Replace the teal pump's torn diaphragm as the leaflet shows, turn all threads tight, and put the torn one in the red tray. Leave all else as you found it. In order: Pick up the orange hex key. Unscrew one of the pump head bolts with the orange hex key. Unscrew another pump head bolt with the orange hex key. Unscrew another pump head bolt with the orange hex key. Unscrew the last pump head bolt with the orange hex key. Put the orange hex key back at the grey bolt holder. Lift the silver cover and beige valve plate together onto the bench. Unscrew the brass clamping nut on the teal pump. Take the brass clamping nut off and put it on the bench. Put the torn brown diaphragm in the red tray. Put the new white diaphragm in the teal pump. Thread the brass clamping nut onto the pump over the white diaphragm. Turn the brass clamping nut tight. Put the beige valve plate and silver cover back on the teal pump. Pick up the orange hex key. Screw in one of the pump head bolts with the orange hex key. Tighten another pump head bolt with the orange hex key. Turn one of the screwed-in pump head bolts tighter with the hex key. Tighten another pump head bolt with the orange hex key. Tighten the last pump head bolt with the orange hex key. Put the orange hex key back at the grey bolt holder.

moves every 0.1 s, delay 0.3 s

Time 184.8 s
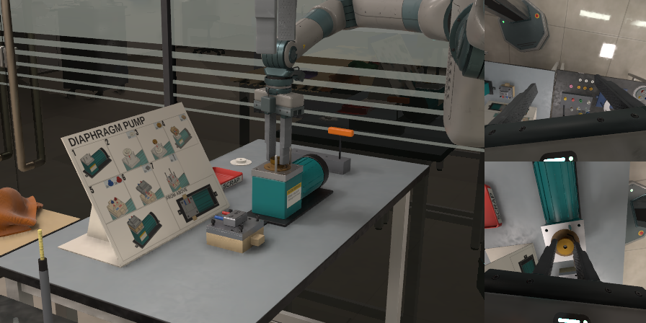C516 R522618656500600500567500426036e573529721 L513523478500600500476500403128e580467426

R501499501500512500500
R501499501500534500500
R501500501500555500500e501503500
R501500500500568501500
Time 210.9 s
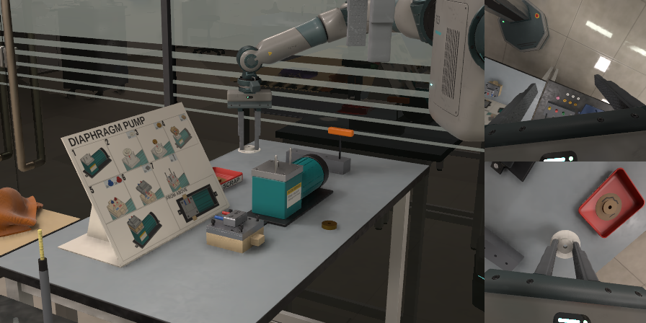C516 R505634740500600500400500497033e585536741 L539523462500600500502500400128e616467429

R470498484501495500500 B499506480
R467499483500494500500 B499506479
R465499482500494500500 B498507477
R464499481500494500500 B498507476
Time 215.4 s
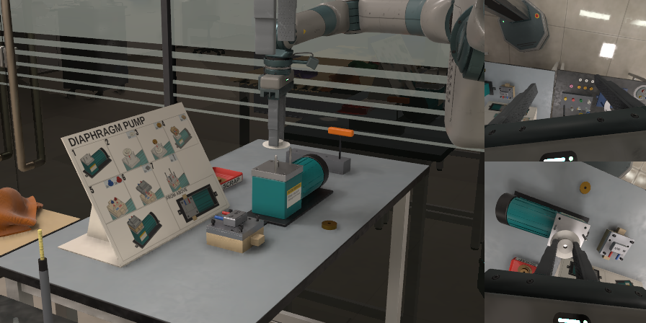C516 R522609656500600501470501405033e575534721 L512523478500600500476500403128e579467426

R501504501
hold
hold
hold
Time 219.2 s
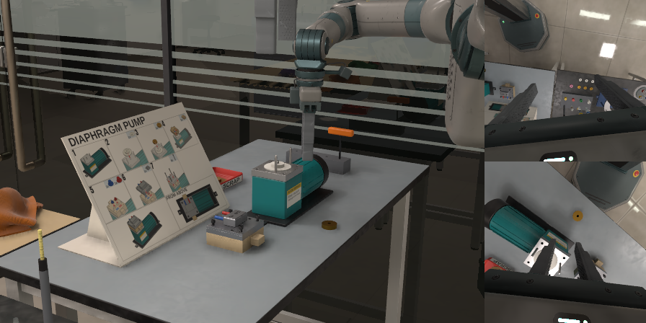C516 R542616642500600501502501400043e574539720 L513523478500600500476500403128e579467426

R522562485500481500500
R520560486499482500500
R515544491499487500500
hold
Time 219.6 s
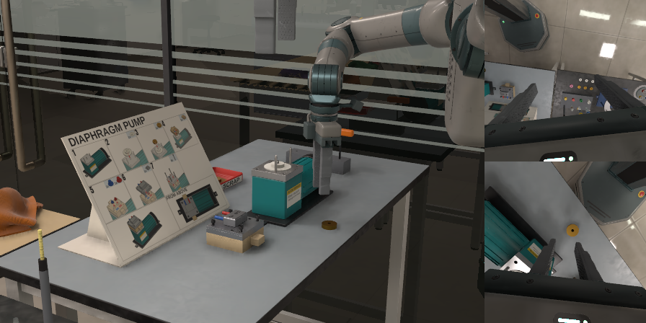C516 R550636637500600501523501403043e572552716 L513523478500600500476500403128e579467426

hold
hold
hold
hold
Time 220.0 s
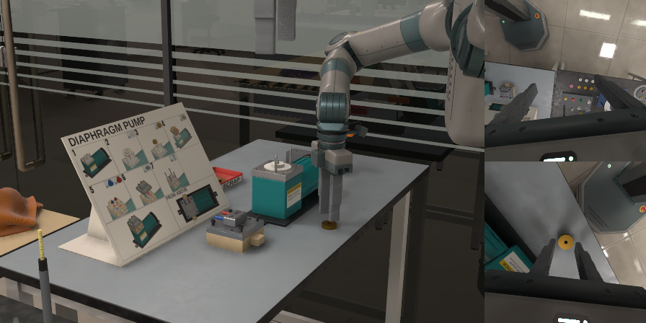C516 R553647634500600500534500406043e573559714 L512523478500600500476500403128e579467426

R502504500500502500517
R502509499500503500500
R502515499
R501518499
R501514500500501501500
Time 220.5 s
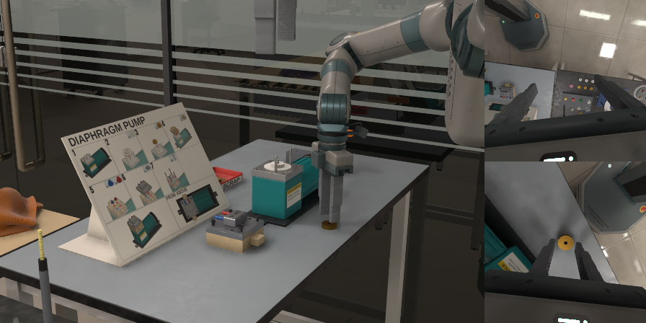C516 R553648634500600500533500406060e573560714 L513523478500600500476500403128e579467426

hold
hold
hold
hold
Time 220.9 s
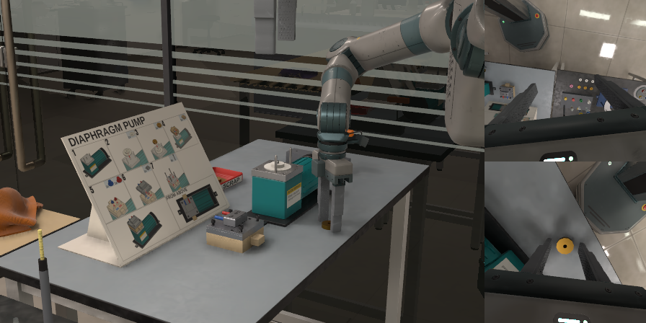C516 R553653634500600500532500405060e574563713 L512523478500600500476500403128e579467426

R501500500500500500460
R501500500500500500460
R501500500500500500461
hold
R501497500
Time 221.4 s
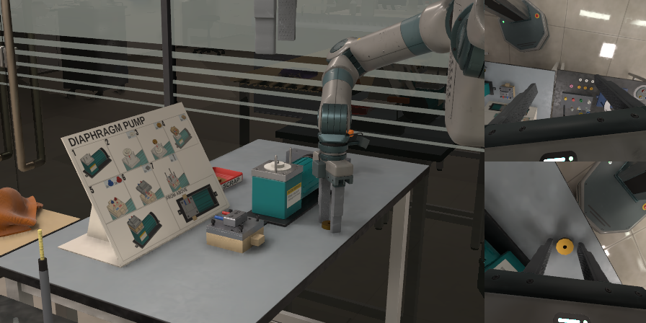C516 R553653634500600500531500405036e574563713 L513523478500600500476500403128e579467426

R501492500
R498479502500498500500
R494461506500495500500
R489446509500492500500
R485437513500490500500
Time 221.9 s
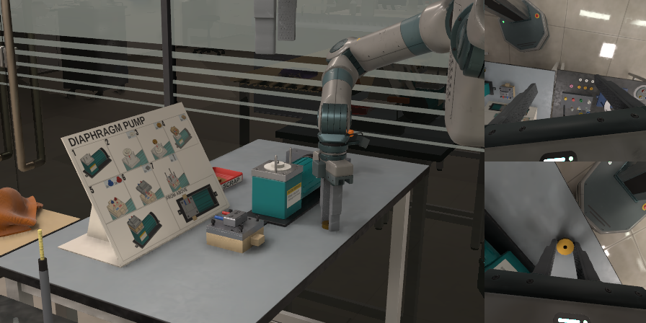C516 R553652634500600500531500405036e573562714 L512523478500600500476500403128e579467426

R481436515500490500500e496449510
R478436517500490500500
R473440520501490500500
R469443523500489500500
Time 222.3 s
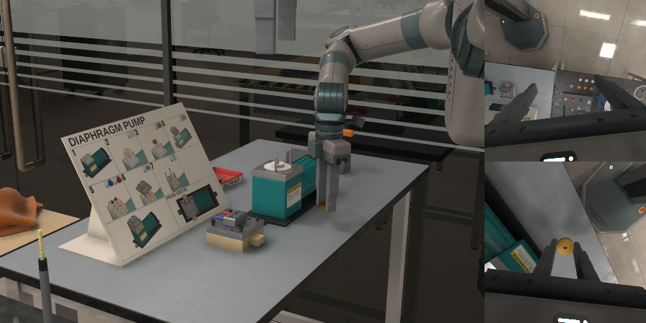C516 R550636637499600500539500408036e573549717 L513523478500600500476500403128e579467426

R463450528500489500500
R458458532500490500500
R455471533500490500500
R457487532501490500500
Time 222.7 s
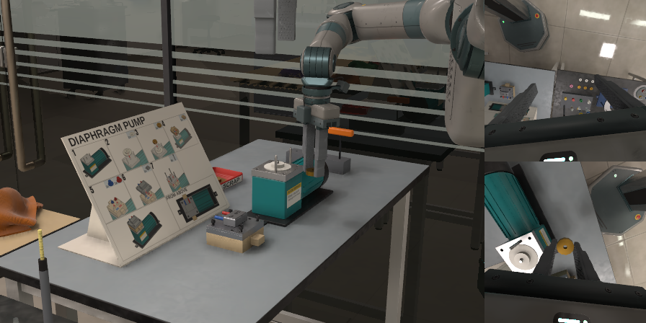C516 R541617643499600500550500413036e574534721 L513523478500600500476500403128e579467426

R465502526501491500500
R479515516e496503498
R491520508
R498519503
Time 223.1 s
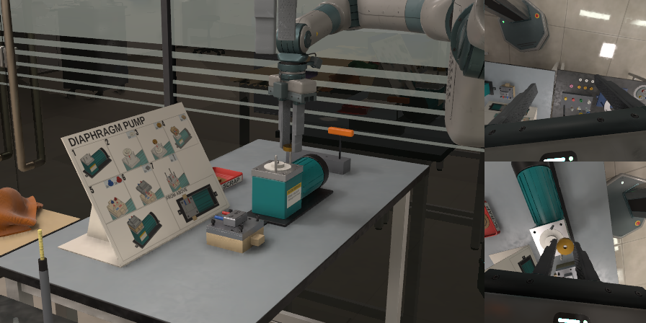C516 R526608653500600500559500419036e575530722 L513523478500600500476500403128e579467426

R501513501500500501500
hold
hold
R501500500
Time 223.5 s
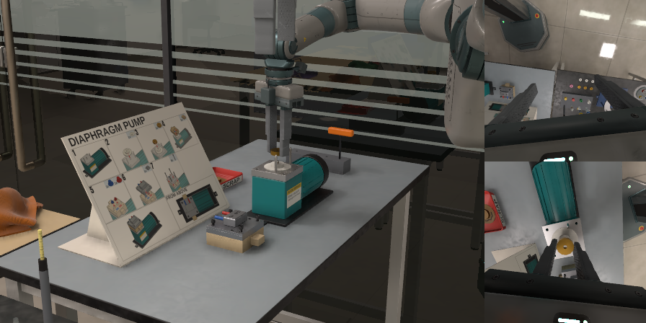C516 R522614656500600501562500422036e574532721 L512523478500600500476500403128e580467426

hold
hold
R501500500
R501501500
R501505500
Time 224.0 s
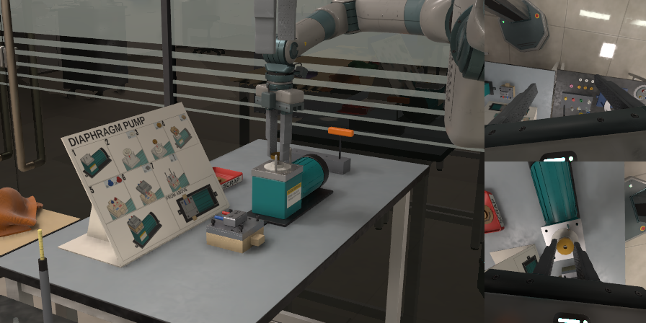C516 R523616656500600500562500422036e575532721 L513523478500600500476500403128e580467426

R501507500500504500500
R501507500500522500500
R501504500500544500500
R502501499499562500500
R502500499499570500500
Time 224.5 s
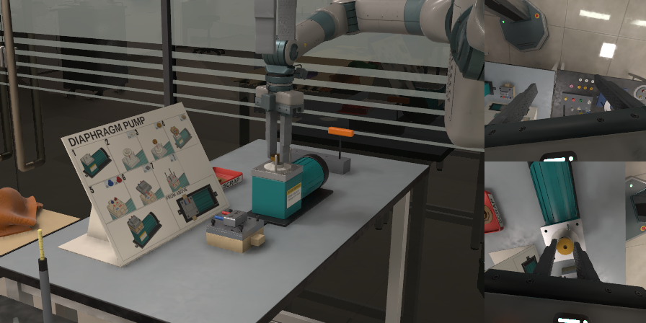C516 R523617656500600500560500420036e574534721 L513523478500600500476500403128e580467426

R502500499499573500500e501506500
R502499499499574500500
R502499499499574501500
R502499498499574501500
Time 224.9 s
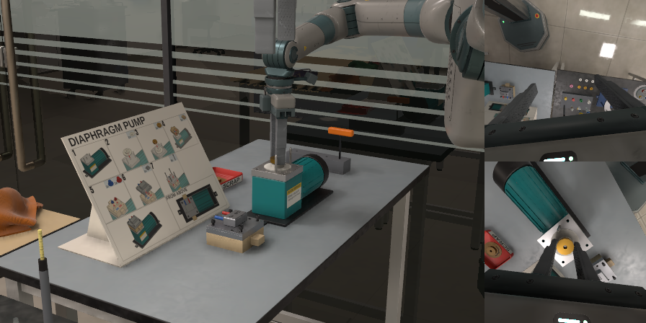C516 R522618656500600501501501400036e575536721 L512523478500600500476500403128e580467426

R501499498499574501500e501507500
R501500498499574501500
R501500498499574501500
R501500498499574501500
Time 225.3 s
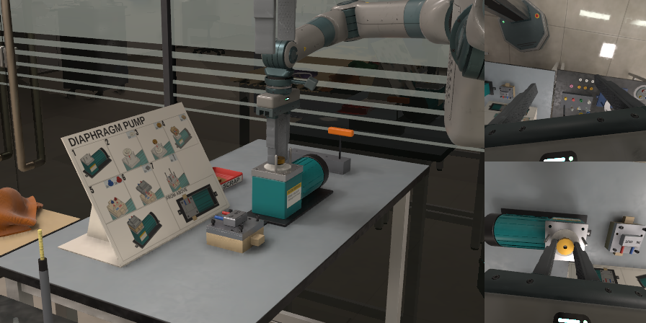C516 R522618656500600501428501431036e575538721 L512523478500600500476500403128e580467426

R500500499499574501500e502507500
R500500499499574501500
R500499499499573501500
R500499499499573502500
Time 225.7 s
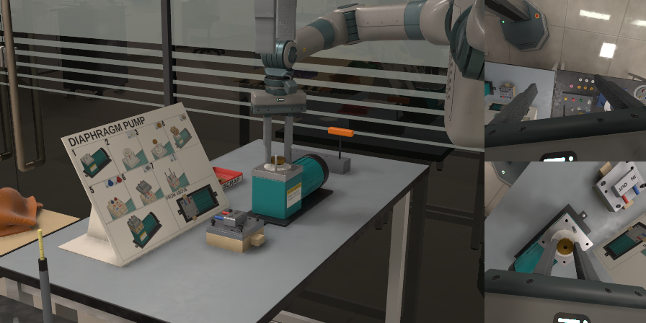C516 R522618656501600501400500505036e575541721 L513523478500600500476500403128e580467426

R500499499500574502500
R500499500500574501500e502507500
R500499500500574501500
R500499500500574501500
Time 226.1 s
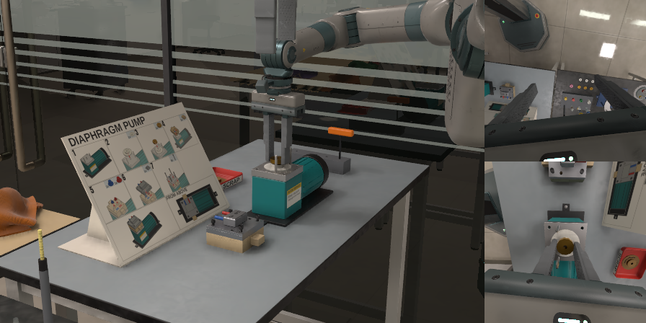C516 R522618656501600500435500576036e576543721 L513523478500600500476500403128e579467426

R500499500500574501500
R500500500500574501500e501507499
R501500500500574501500
R501500500500574501500
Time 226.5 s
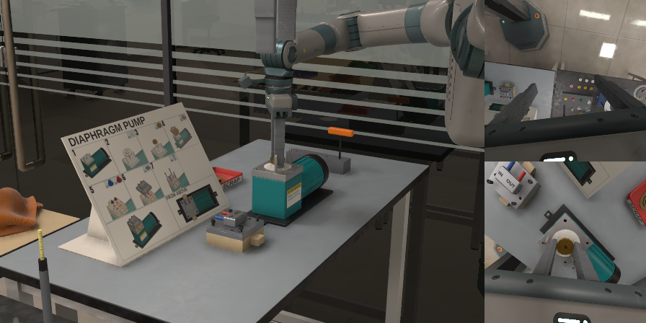C516 R522618656500600500510500599036e577546721 L513523478500600500476500403128e579467426

R501499500500574500500
R501499500500574500500e501508499
R501499500500574500500
R501499500500570500500
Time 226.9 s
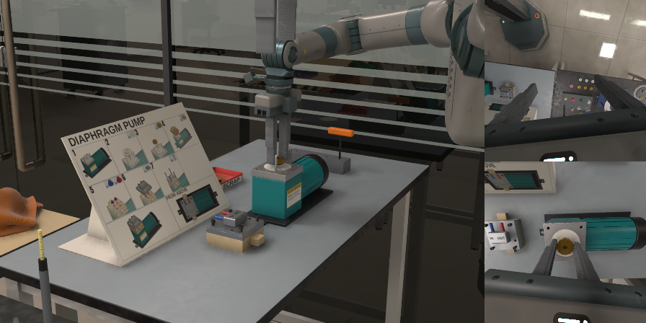C516 R522618656500600500579500561036e578548721 L513523478500600500476500403128e579467426

R501499500500551500500
R501499500500529500500
R501499500500512500500
hold
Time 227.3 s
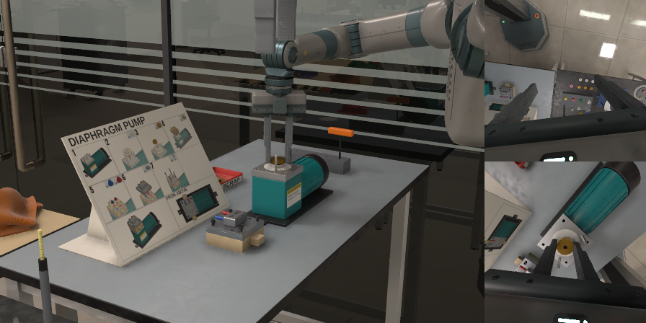C516 R522618656500600500599500486036e578551720 L513523478500600500476500403128e579467426

hold
hold
hold
R501500500500500500510
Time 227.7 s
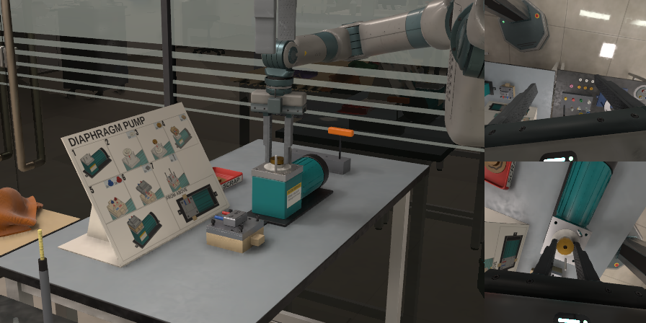C516 R522618656500600500595500469036e578551720 L513523478500600500476500403128e579467426

R501500500500500500508
hold
hold
R502499501500488500500
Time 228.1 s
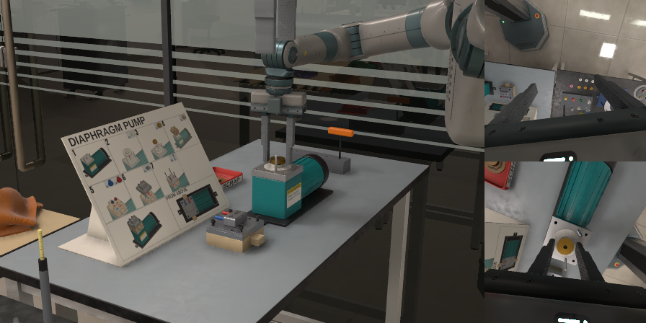C516 R522618656500600500595500469046e578551720 L513523478500600500476500403128e579467426

R502499501500466500500e499494501
R501499501500445500500
R501499500500432500500
R501499500500427500500
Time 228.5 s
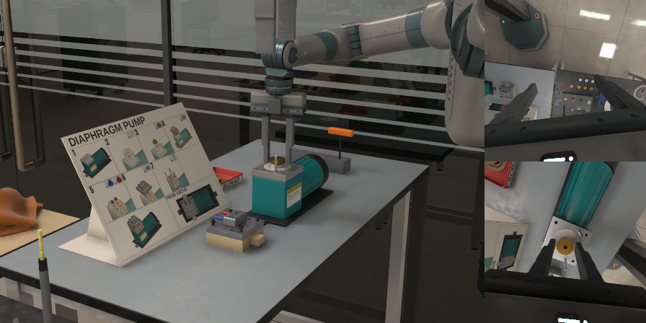C516 R522618656500600500598500480044e578551720 L513523478500600500476500403128e579467426

R501499500500426501500e498490501
R501499500500425501500
R501499500500425500500
R501499500500425500500
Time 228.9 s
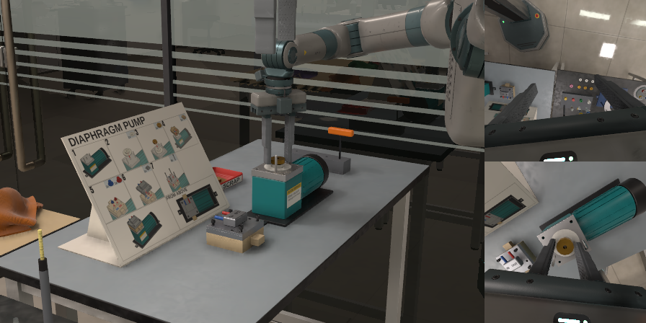C516 R522618656500600500584500554044e578548720 L513523478500600500476500403128e579467426

R501499500500426500500e497491500
R501499500500426500500
R501499500500426500500
R501499500500425500500
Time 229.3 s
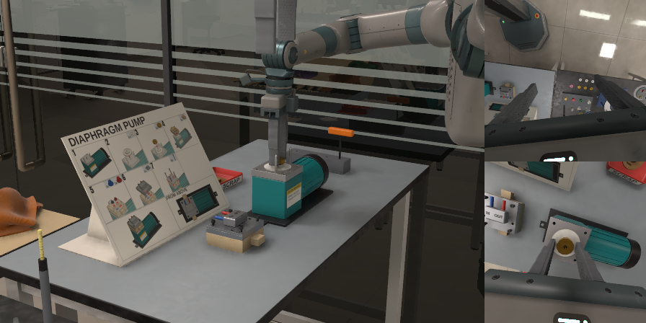C516 R522618656500600500518500598044e577546721 L513523478500600500476500403128e579467426

R501499500500425500500e498490501
R501499500500425500500
R501499500500425500500
R501499500500425500500
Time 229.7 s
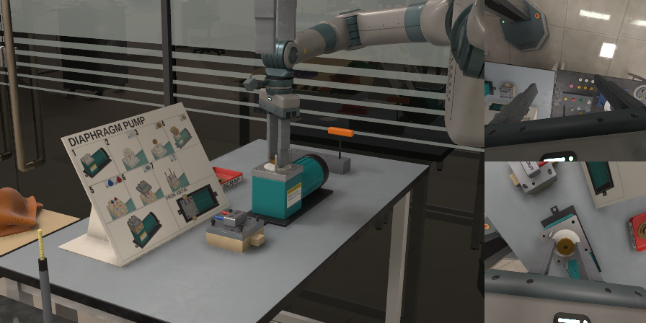C516 R522618656500600500440500580044e576543721 L513523478500600500476500403128e579467426

R501499500500425500500
R501499501500426500500e498492500
R501499500500426500500
R501499500500426500500
